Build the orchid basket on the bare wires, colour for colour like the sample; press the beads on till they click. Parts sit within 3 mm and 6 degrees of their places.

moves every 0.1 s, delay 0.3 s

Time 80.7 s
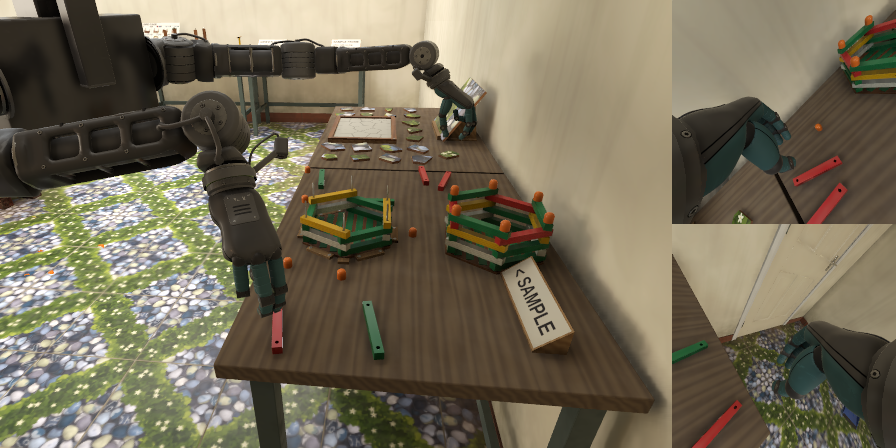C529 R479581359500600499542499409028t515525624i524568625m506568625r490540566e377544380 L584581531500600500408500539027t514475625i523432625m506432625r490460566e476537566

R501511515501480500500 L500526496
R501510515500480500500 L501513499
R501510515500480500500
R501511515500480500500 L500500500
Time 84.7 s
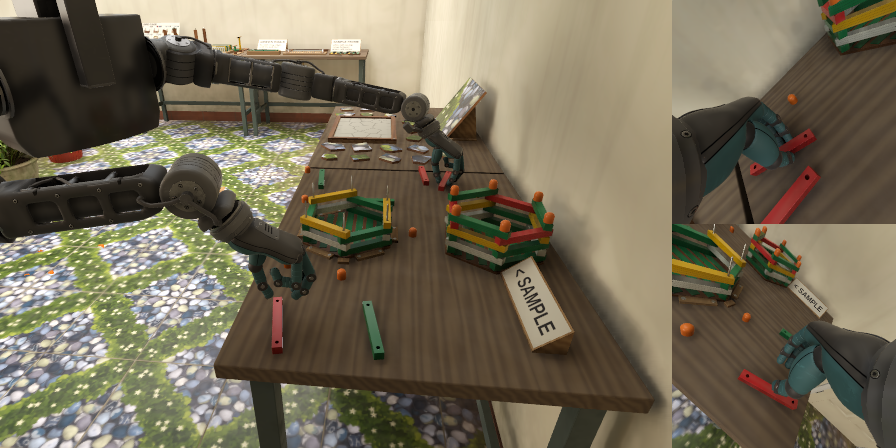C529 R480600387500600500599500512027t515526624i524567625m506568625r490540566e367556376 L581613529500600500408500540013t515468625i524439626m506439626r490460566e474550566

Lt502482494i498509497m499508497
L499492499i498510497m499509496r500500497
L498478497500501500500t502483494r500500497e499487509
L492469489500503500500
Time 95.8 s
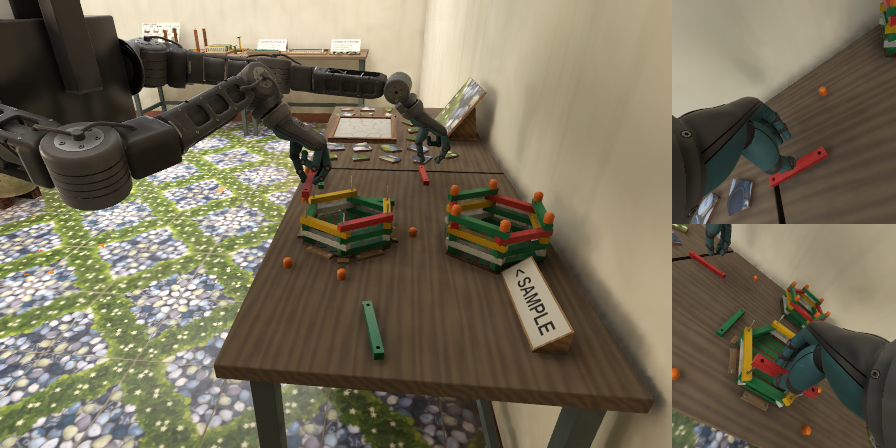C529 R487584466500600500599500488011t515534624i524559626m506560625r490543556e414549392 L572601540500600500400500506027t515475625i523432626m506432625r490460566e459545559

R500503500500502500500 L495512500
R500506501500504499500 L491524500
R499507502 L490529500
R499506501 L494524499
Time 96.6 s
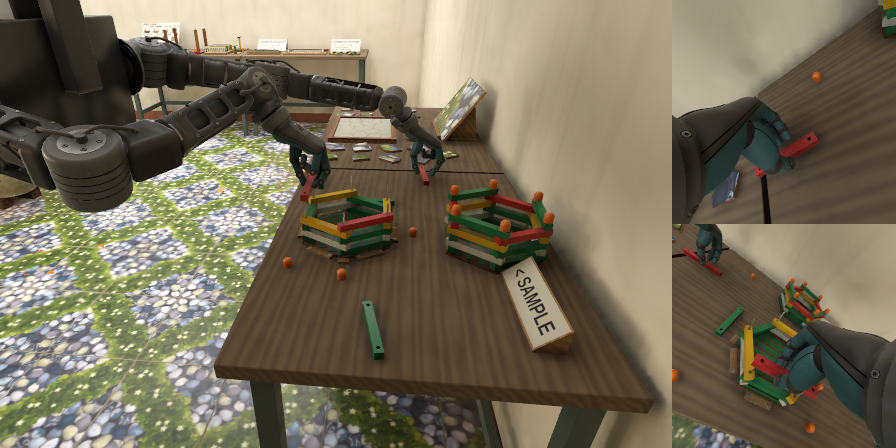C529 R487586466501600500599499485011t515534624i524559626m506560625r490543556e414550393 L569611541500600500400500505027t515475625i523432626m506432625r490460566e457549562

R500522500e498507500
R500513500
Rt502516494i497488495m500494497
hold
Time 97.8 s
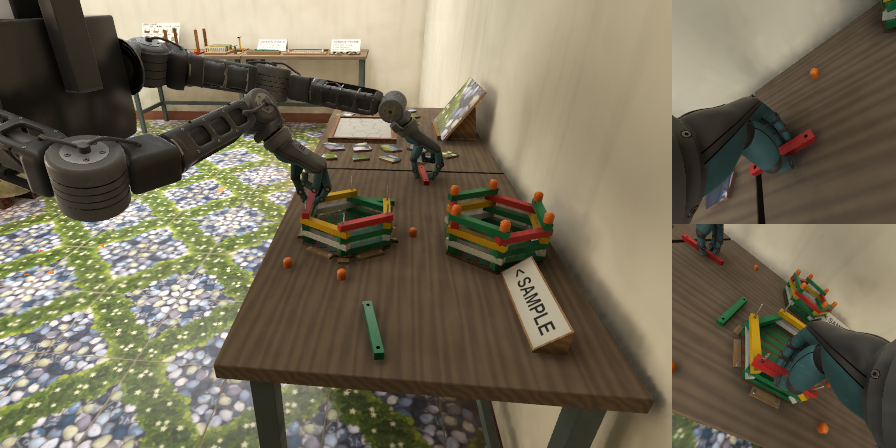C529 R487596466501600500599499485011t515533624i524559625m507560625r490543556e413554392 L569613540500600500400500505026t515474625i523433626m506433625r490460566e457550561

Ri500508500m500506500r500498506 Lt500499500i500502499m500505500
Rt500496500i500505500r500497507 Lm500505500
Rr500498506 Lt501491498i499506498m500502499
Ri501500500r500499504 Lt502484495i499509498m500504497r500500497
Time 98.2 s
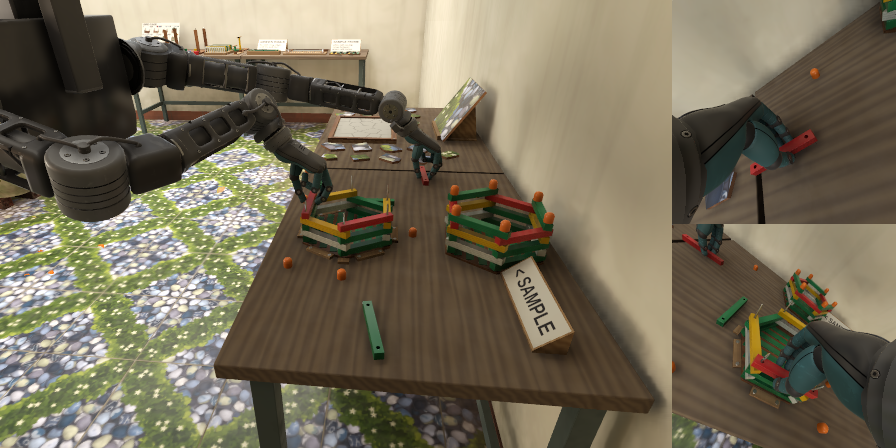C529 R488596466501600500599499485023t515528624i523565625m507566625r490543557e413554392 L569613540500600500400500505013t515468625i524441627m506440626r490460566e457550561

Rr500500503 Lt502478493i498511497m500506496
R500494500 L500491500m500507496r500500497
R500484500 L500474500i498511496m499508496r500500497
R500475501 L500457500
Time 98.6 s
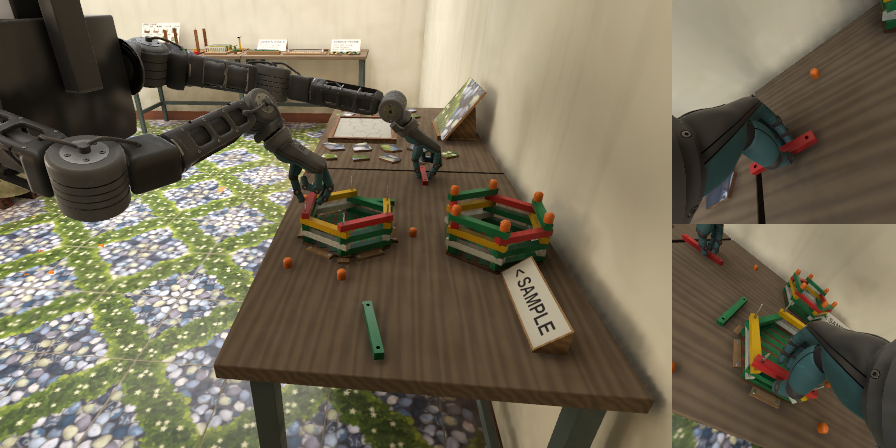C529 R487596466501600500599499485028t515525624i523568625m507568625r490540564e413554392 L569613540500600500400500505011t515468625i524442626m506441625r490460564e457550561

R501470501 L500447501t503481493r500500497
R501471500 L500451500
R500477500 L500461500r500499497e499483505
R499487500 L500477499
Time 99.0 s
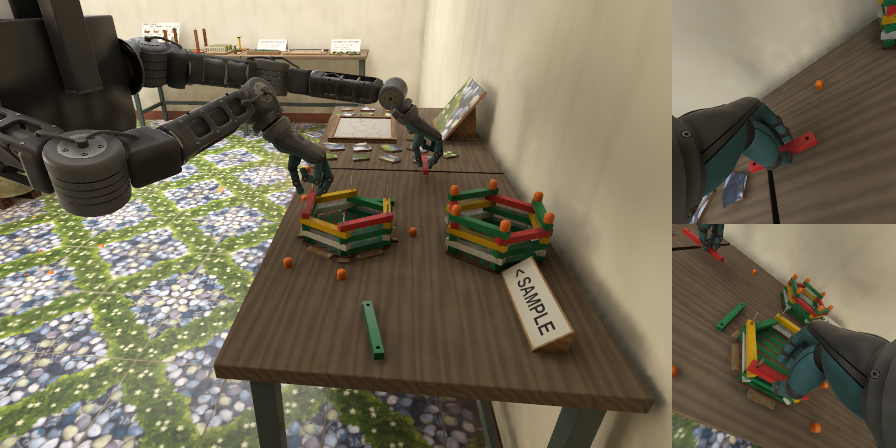C529 R487591466501600500599499485028t515525624i524568625m507568625r490540566e414552392 L569604540500600500400500505010t514467625i524442626m506440625r490460561e457547564

L500489500
R500499499 Lr500499498
hold
hold
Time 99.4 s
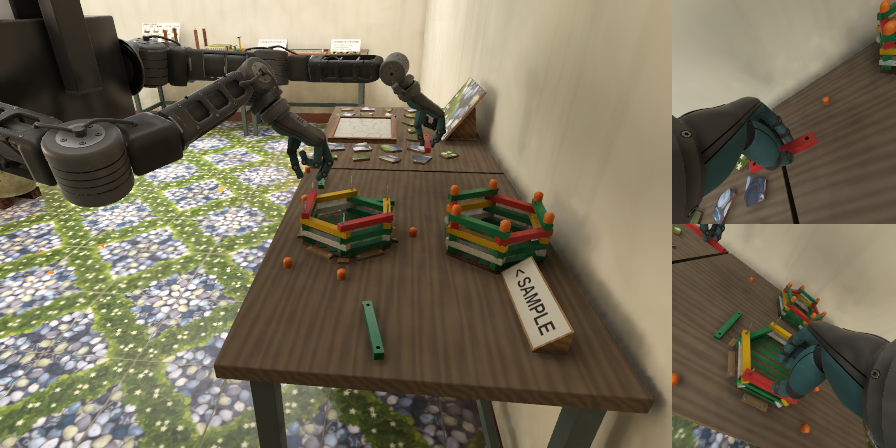C529 R487581466501600500599499485028t515525624i524568625m507568625r490540566e415548393 L569588540500600500400500505010t514467624i525442626m506440625r490459558e457540566

hold
B502493507
Lt504481493i497511496r499499500 B506479518
B510464531
L499501496 B512451541
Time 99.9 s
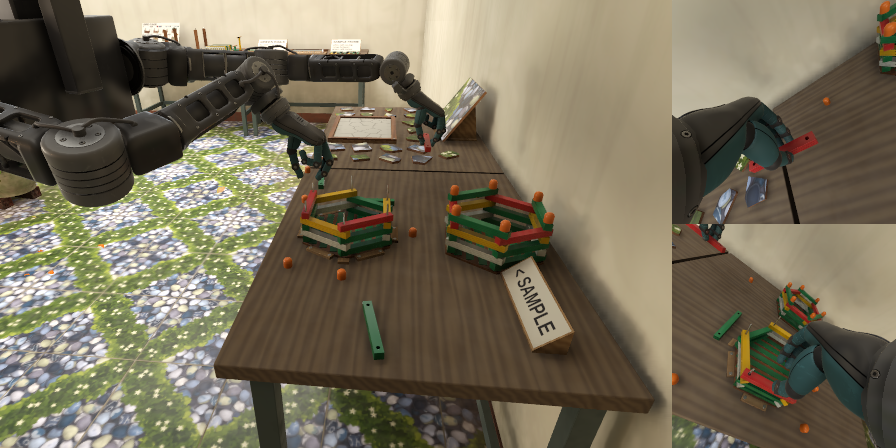C529 R488581466501600500599499485028t515525624i524568625m507568625r490540566e415548393 L569588540500600500400500505010t514467624i525442626m506440625r490458556e457540566

B512442548
R499500500 B511438551
B509440550
B507446545
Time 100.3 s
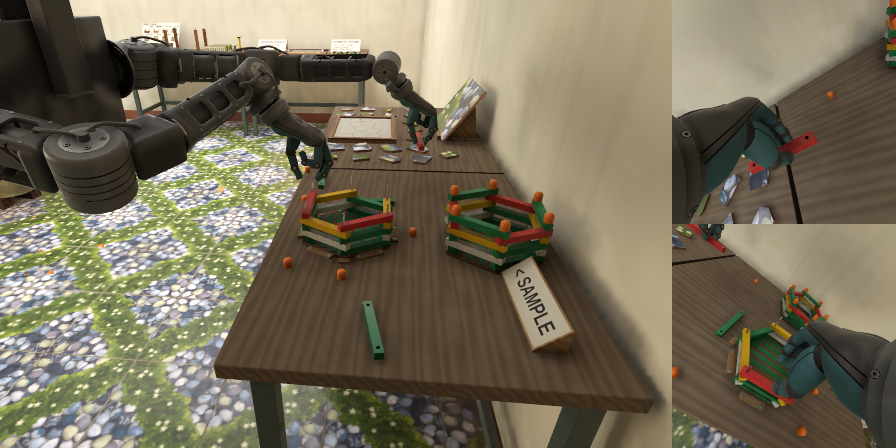C529 R487581464501600500600499492028t515525624i524568625m507568625r490540566e420548385 L562588544500600500400500498010t514467624i524442626m506441625r489457556e449540561

B504456536
B501470525
B500487512
L500499503
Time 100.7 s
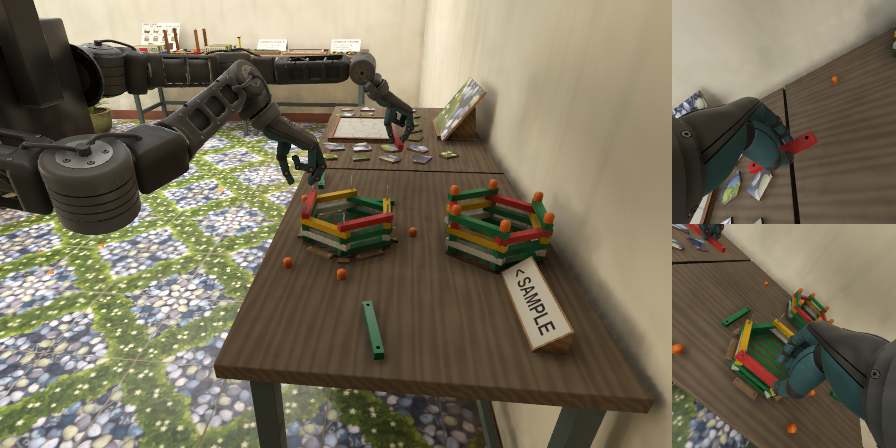C529 R483581458501600500600499506028t515525624i524568625m507568625r490540566e427548371 L546588548500600500401500484010t514467624i524442626m506441625r489457556e432540550

hold
hold
hold
hold
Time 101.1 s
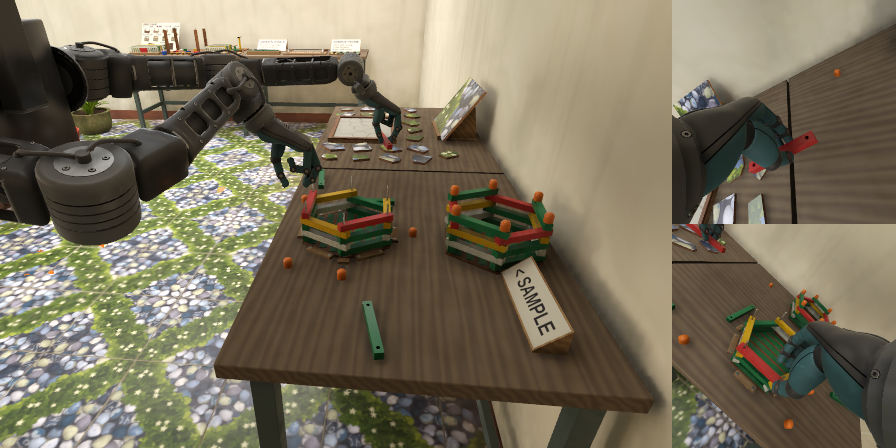C529 R480581456501600500599499511028t515525624i524568625m507568625r490540566e429548367 L540588548500600500402500479010t514467624i524442626m506441625r489457556e426540546

hold
hold
hold
hold
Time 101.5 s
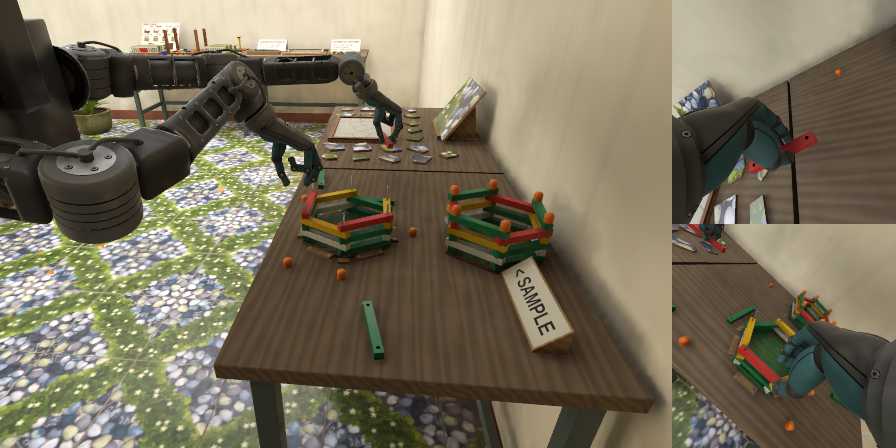C529 R481581457501600500599499511028t515525624i524568625m507568625r490540566e429548367 L540588549500600500402500480010t514467624i524442626m506441625r489457556e426540546

R508501485t500501500 L497499485500496500500
R516502469 L494497470500491500500
R524503454 L490497455500488500500
R526504449 L489497449500486500500
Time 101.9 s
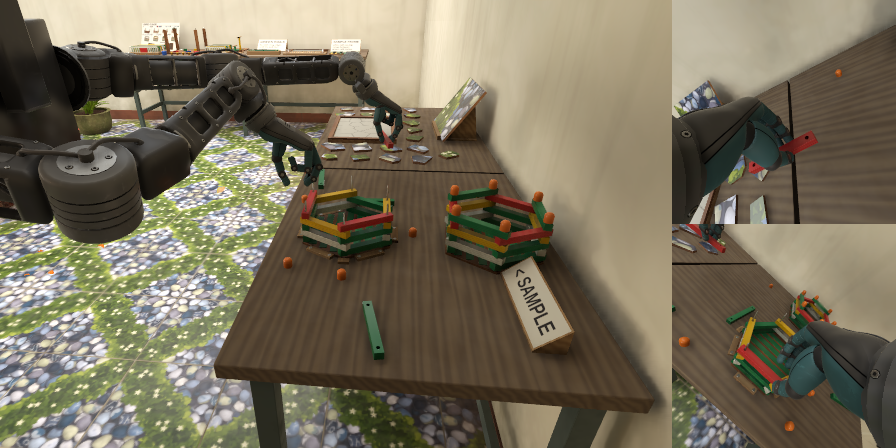C529 R481581457501600500599499511028t515525624i524568625m507568625r490540566e429548367 L540588549500600500402500480010t514467624i524442626m506441625r489457556e426540546

R527505447500501500500e492501463 L489496448500485500500
R527508447e491501465 L489495448500485500500
R527512448e490502468 L489495447500485501500
R527516448 L488496447500485501500
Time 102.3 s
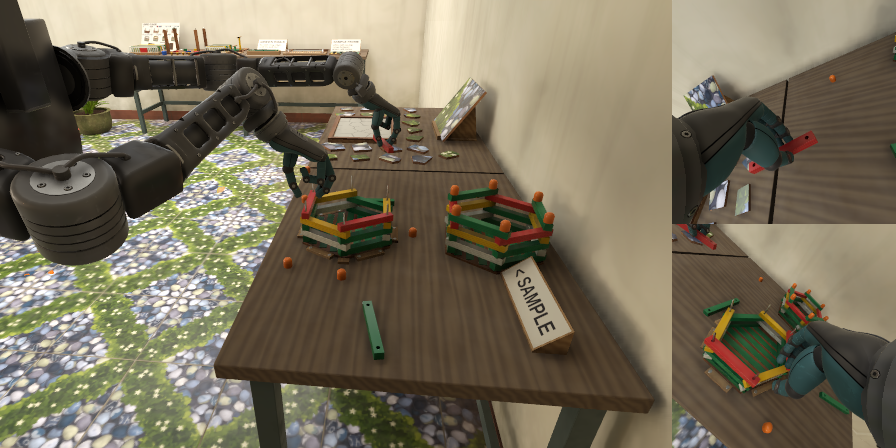C529 R489582441501600500599499511027t515526624i524568625m507568625r490540566e428549355 L537587534500600500406500465010t514467624i524442626m506441625r489457556e425540547

R526518449 L489495447500485500500e516498477
R526518450500501500500 L489496448500485500500e517497474
R526518450 L489495447500485500500e519496469
R526518450 L489496448500485501500
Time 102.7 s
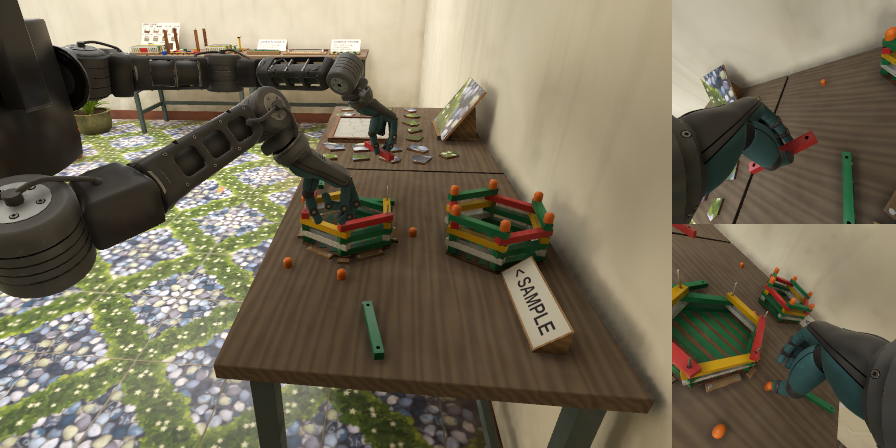C529 R500587420501600500599499510027t515526624i524568625m507568625r490540566e424550342 L532585513500600500416500446010t514467624i524442626m506441625r489457556e429540541

R526518450 L490497450500486501500
R524517453500501500500 L490500454500487500500
R519513463 L492502464500490500500
R513509474 L495504476500493500500
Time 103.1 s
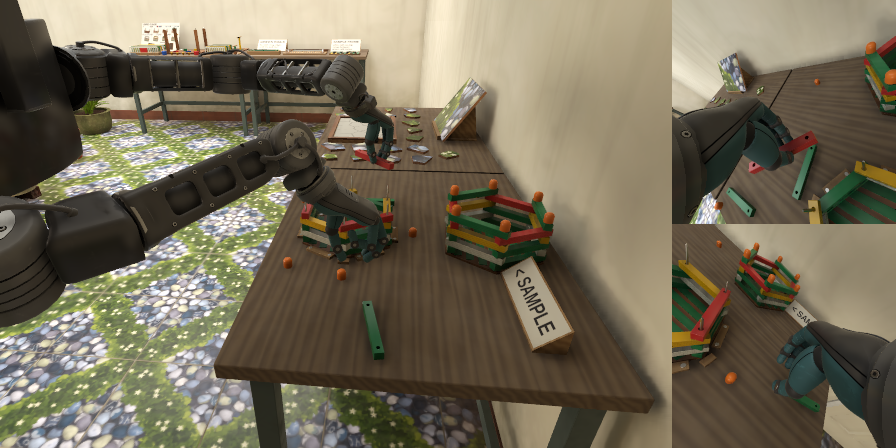C529 R511594400500600500600500509027t515526624i524568625m507568625r490540566e420552335 L528583492500600500429500430010t514467624i524442626m506441625r489457556e437539529

R507504488 L498504488500496501500
R503502496 L499502496
hold
hold
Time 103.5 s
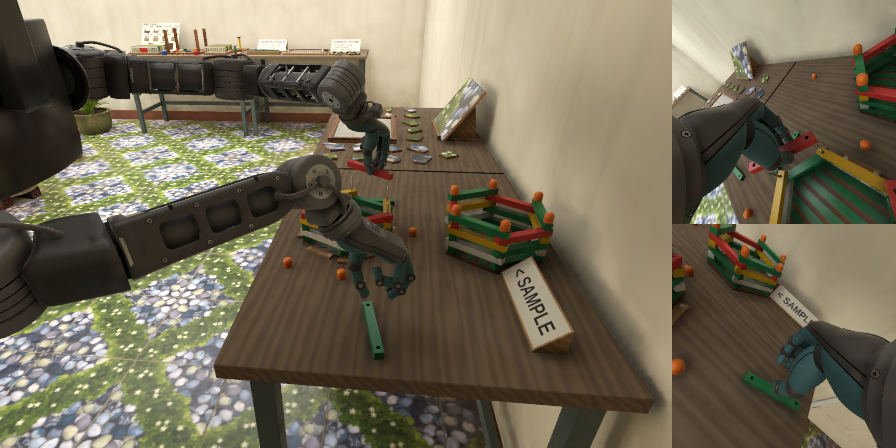C529 R519600384500600500600500509027t515526624i524568625m507568625r490540566e418554332 L525584476500600500440500420010t514467624i524442626m506441625r489457556e441540518

hold
hold
L501503501499498497500
L501506501499496494500
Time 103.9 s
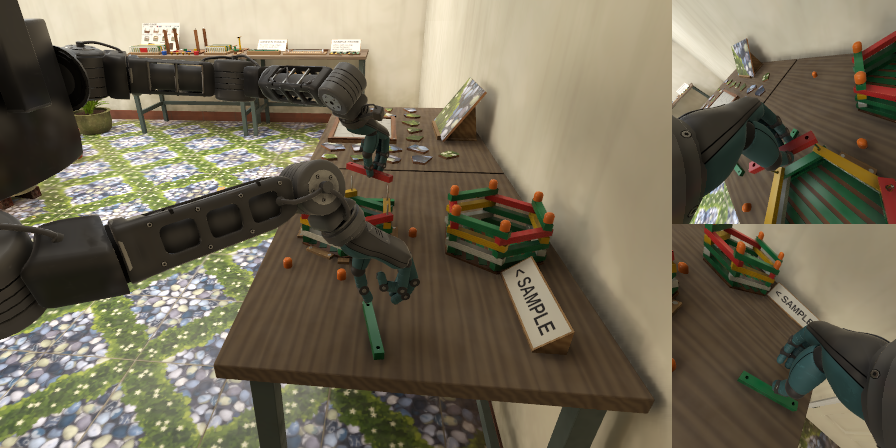C529 R520600383500600500600500508027t515526624i524568625m507568625r490540566e418554332 L524584475500600500441500419010t514467624i524442626m506441625r489457556e442541516

L500507501500496495500
L499506500500498498500
L500507500
L501510500e500501500
L500518500e500504499
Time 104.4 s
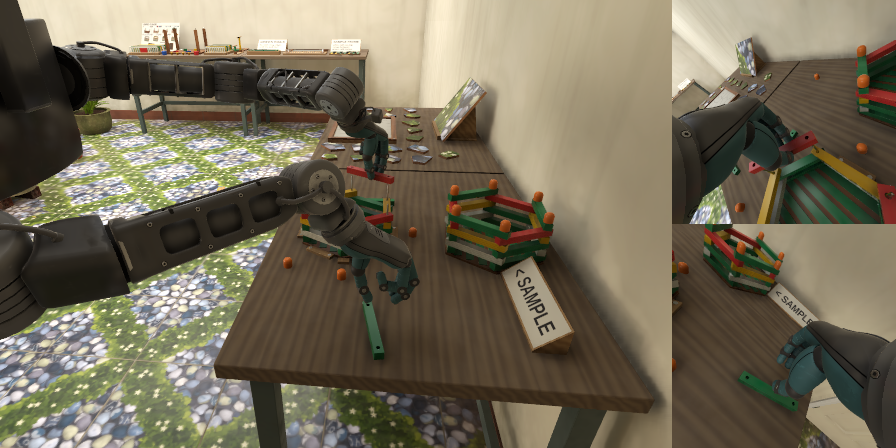C529 R519600384500600500600500508027t515526624i524568625m507568625r490540566e418554332 L525586475505600500444502417010t514467624i524442626m506441625r489457556e441542517

L500525499e499507499
L500522499e499509498
L500513500
L500504500
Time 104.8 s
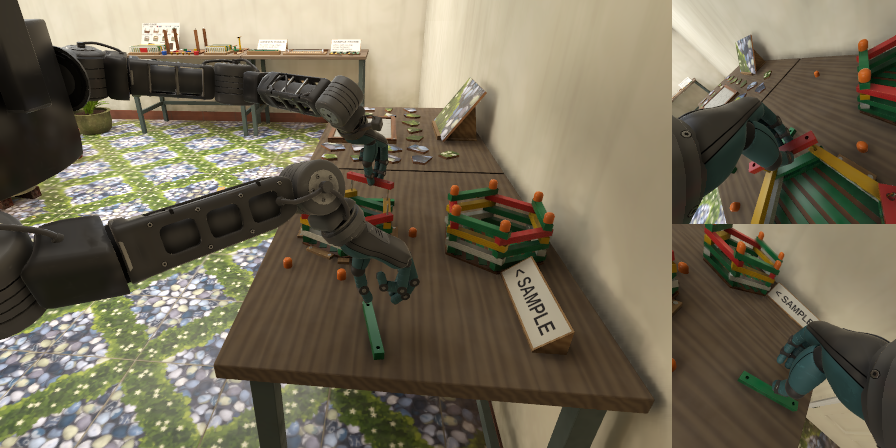C529 R520600384500600500600500508027t515526624i524568625m507568625r490540566e418554332 L525590475505600499445502417010t514467624i524442626m506441625r489457556e441543517

hold
L500500500
hold
hold
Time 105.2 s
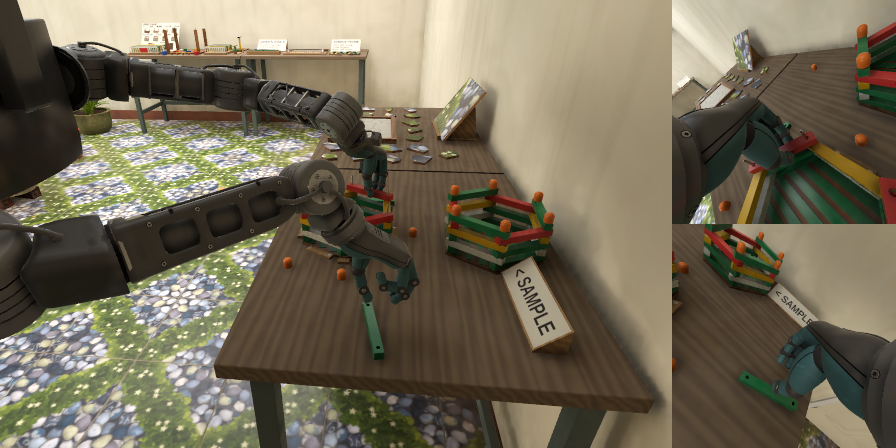C529 R520600383500600500600500508027t515526624i524568625m507568625r490540566e418554332 L525597475505600499445502417010t514467624i524442626m506441625r489457556e441546517

Lt502490497i499506498m500504498
Lt500499500i500501500m500501500
Lt500502500i500498500m500498500
Lt500504500i500496500m500496500
Lt501507499i500489499m500491499r500501502
Lm500492500r501502506
Lt501503500i500494500m500496501r501503507
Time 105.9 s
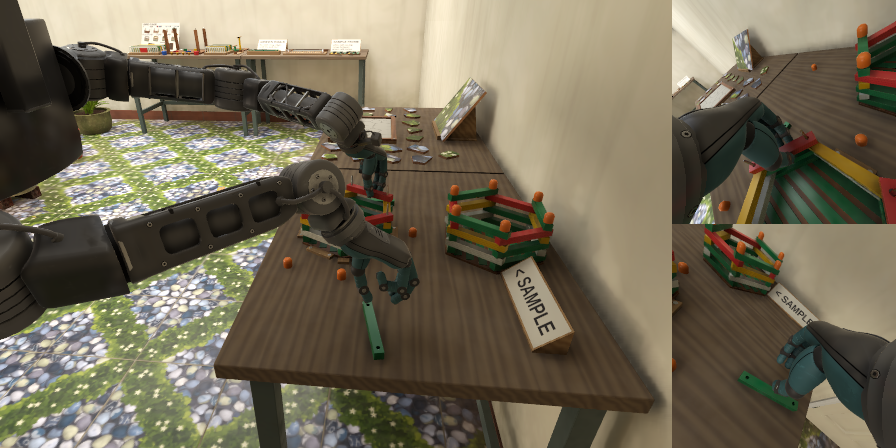C529 R520600383500600500600500508027t515526624i524568625m507568625r490540566e418554332 L525597475505600499445502417013t514469625i524441626m506440625r489457556e441546517

Li500499500r501502506
L500492500r500501504
L500477500r500500503
L501462501500499500500
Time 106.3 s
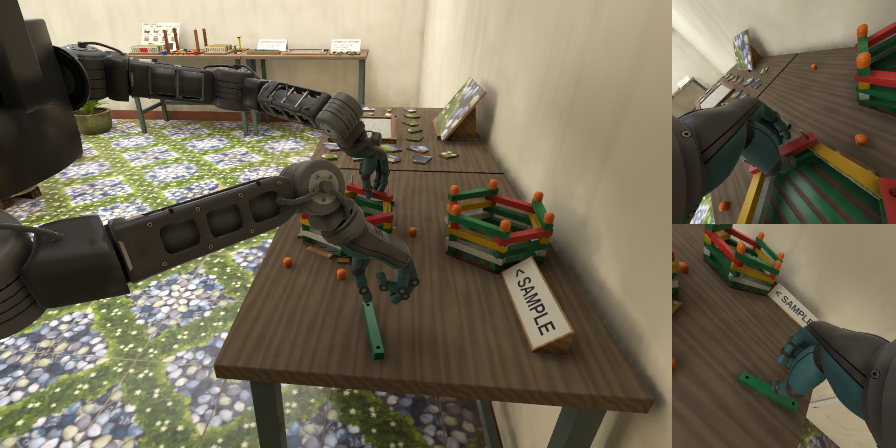C529 R520600383500600500600500508027t515526624i524568625m507568625r490540566e418554332 L525597475505600499445502417029t515475624i524431625m506431625r490459561e441546517

L501457504500498500500
L502467510500494500500
L502487520500489501500
L504504527500485502500e501497498
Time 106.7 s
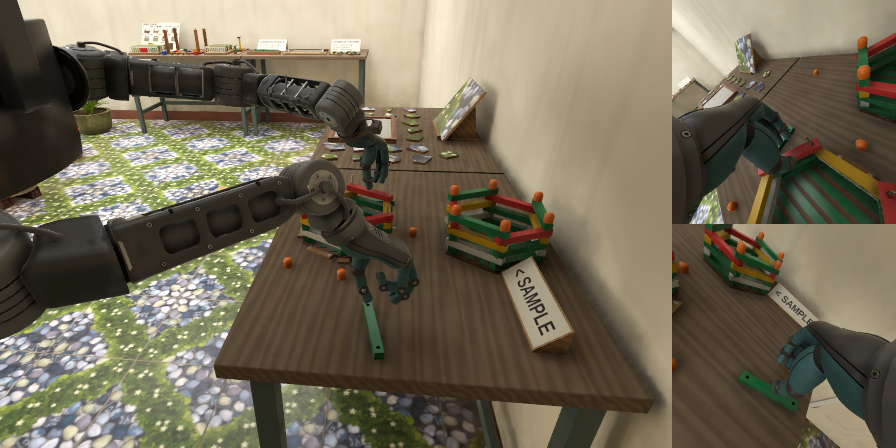C529 R519600383500600500600500508027t515526624i524568625m507568625r490540566e418554332 L525589475505600499445503416027t515475624i524432626m506432626r490460566e441543517

L505515530500483502500
L505521530500482502500
L504528529500483502500
L504531527500484502500
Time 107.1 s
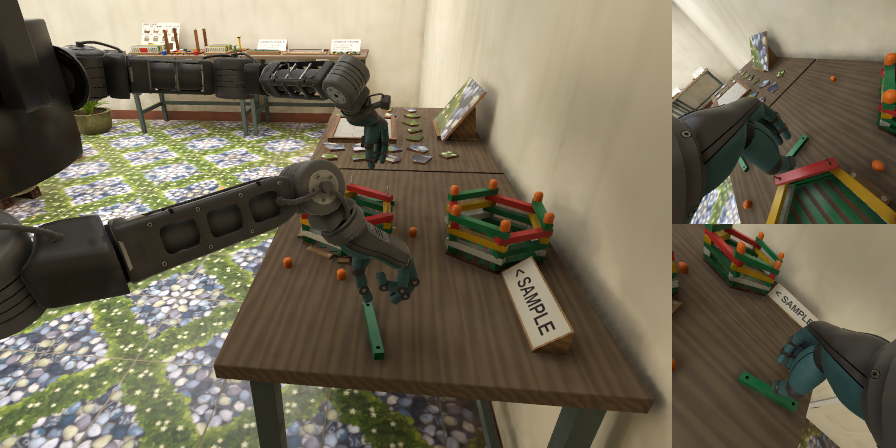C529 R520600383500600500600500508027t515526624i524568625m507568625r490540566e418554332 L526581482504600500457502410027t515475624i524432626m506432626r490460566e441540517

L504532525500485501500
L504528521500488501500
L503522516500491500500
L502513510500494500500
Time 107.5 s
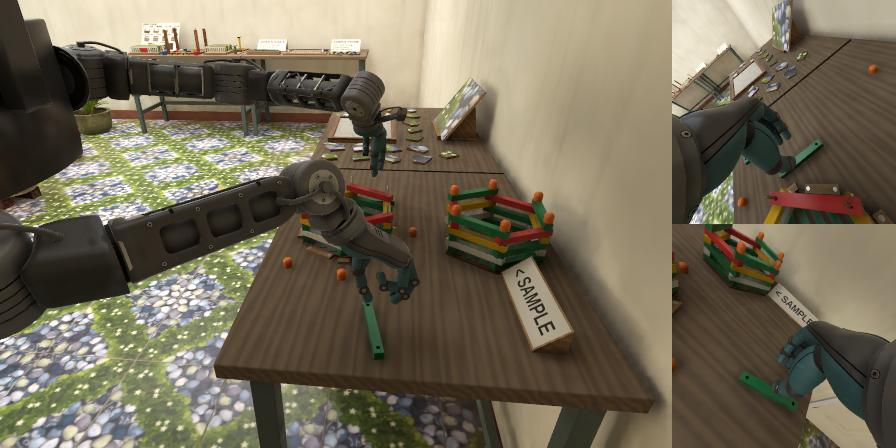C529 R520600383500600500600500508027t515526624i524568625m507568625r490540566e418554332 L528591494501600500479501402027t515475624i524432626m506432626r490460566e442543514

hold
hold
L500500500
hold
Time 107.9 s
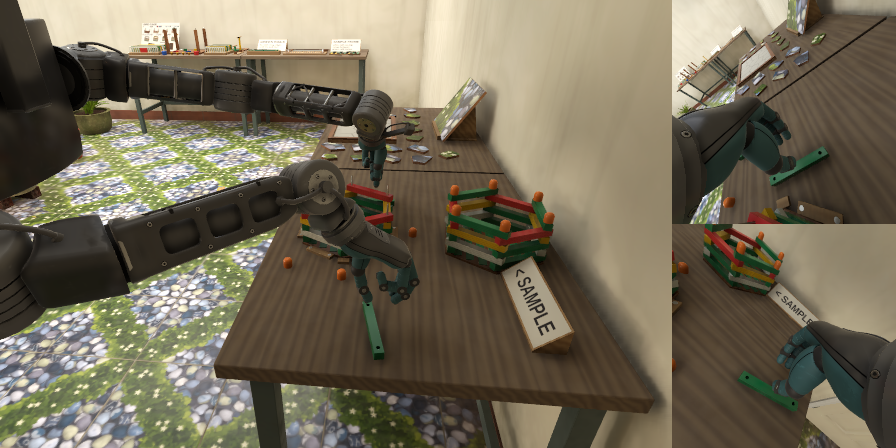C529 R520600383500600500600500508027t515526624i524568625m507568625r490540566e418554332 L529601501500600500493500400027t515475624i524432626m506432626r490460566e442546510

L500503499
L500512495
L499523490499501500500
L498527491
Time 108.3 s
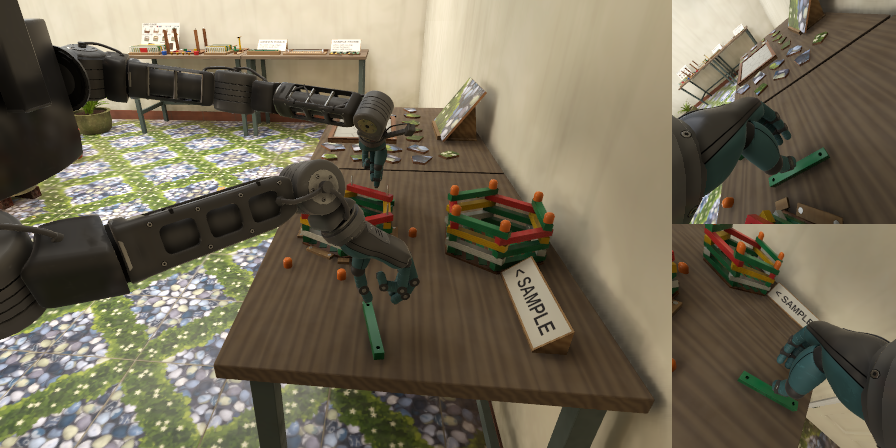C529 R520600383500600500600500508027t515526624i524568625m507568625r490540566e418554332 L529601501500600500494500400027t515475624i524432626m506432626r490460566e442546510

L499524494
L500517498
L500511499
L500505500
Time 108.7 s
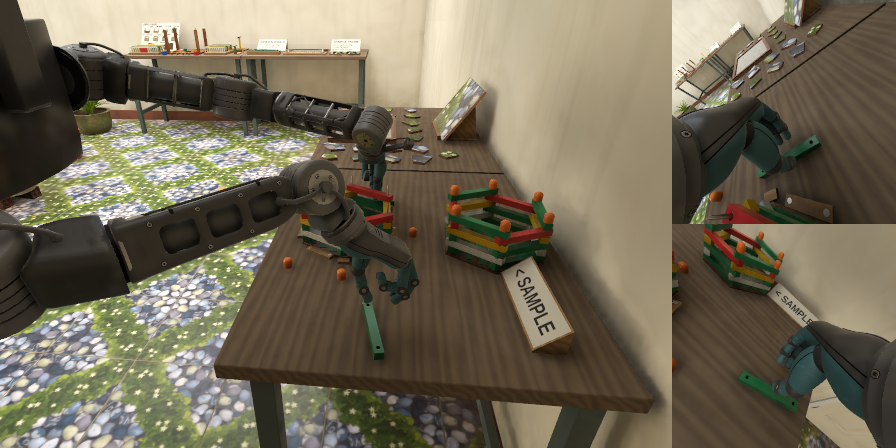C529 R519600383500600500600500508027t515526624i524568625m507568625r490540566e418554332 L528609498500600499493499400027t515475624i524432626m506432626r490460566e442550508

hold
L500500500
hold
hold
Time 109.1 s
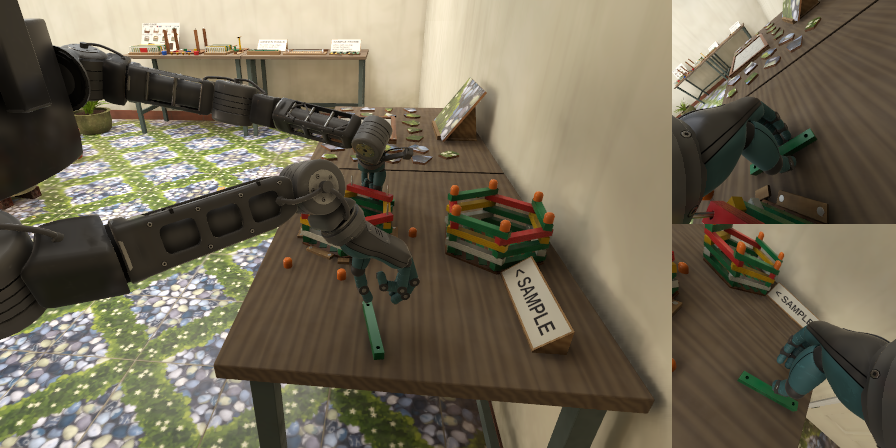C529 R520600383500600500600500508027t515526624i524568625m507568625r490540566e418554332 L528614498500600499493499400027t515475624i524432626m506432626r490460566e442552506

Lt500495500i500506500m500506500
hold
Lt500495500i500506500m500506500
Lt500496500i500506500m500506500
Lt500496500i500506500m500506500
Lt500496500i500506500m500506500
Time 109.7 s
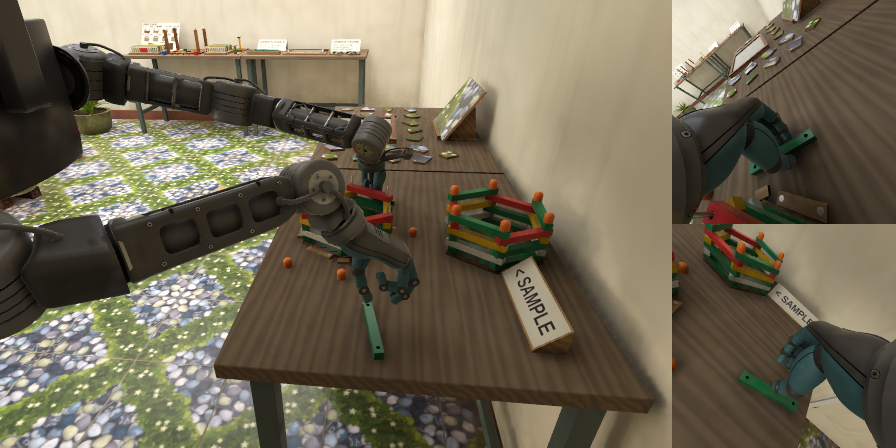C529 R520600383500600500600500508027t515526624i524568625m507568625r490540566e418554332 L528614498500600499493499400020t515471624i524436626m506436626r490460566e442552506

Lt500497499i499502499m500502499
Lt501489497i499504498m500504497r500500499
Lt502483494i498506497m500507496r500500497
Lt502481494i499508497m500508496
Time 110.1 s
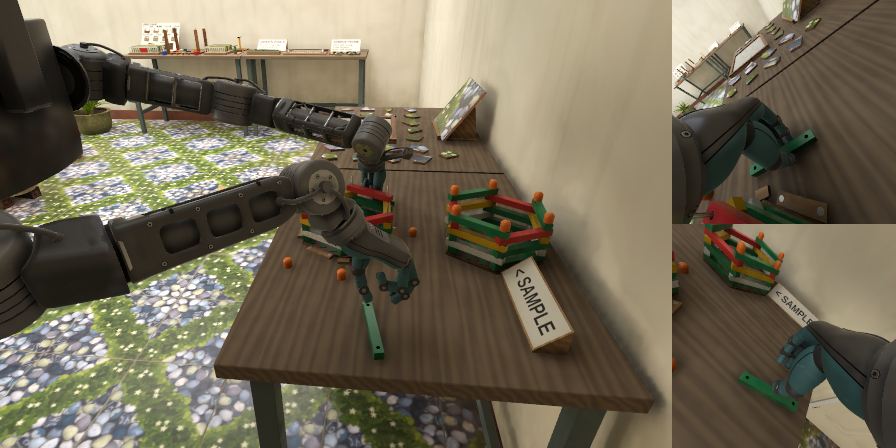C529 R520600383500600500600500508027t515526624i524568625m507568625r490540566e418554332 L528613498500600499493499400013t515469625i524441626m506442627r490460566e442552506

L500492499i499509497m500509496r500500497
L500477498500502500500t501483494r500500497e503487508
L501464496500505500500i498509497m499509496
L501460493500509500500r500500497
